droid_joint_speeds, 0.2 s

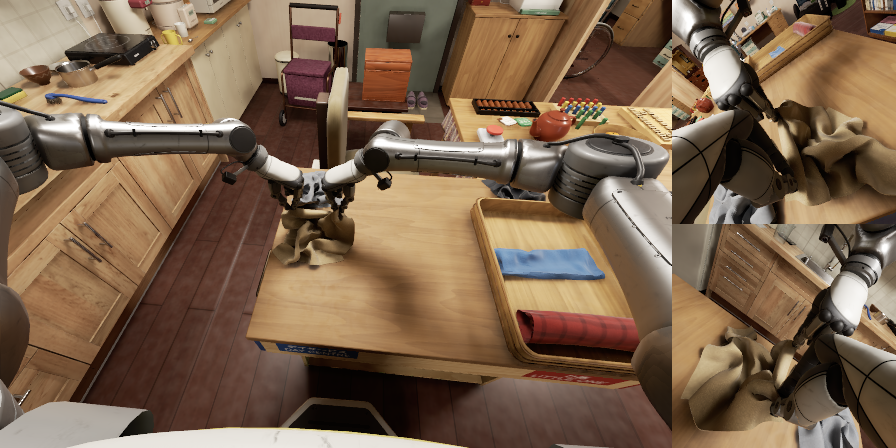R joints 73 36 -79 93 92 -44 -22, 632 35 92, 0 0 -100, 4 100 0, 0, tips 17 42 135, 18 56 136, 7 48 68, -11 47 60. L joints 73 58 -84 99 111 -41 -43, 632 163 93, 0 0 -100, -9 100 0, 0, tips 17 -41 134, 18 -56 136, 7 -48 68, -11 -47 60. Torso joints 745. Base. Camera 134 6 638, 63 4 -78, 7 -100 0

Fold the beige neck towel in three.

[0.11, 0.18, 0.05, 0.35, -0.08, -0.05, 0.33, 1.00, 0.000, 0.000, 0.005, 0.000, 0.000, 0.000, 0.000, 0.000, 0.000, 0.000, 0.000, 0.000, 0.16, 0.17, 0.02, 0.32, -0.07, -0.05, 0.29, 1.00, 0.000, 0.000, 0.000, 0.000, 0.000, 0.000, 0.000, 0.000, 0.000, 0.000, 0.000, 0.000, 0.000, 0.000, 0.000, 0.00]
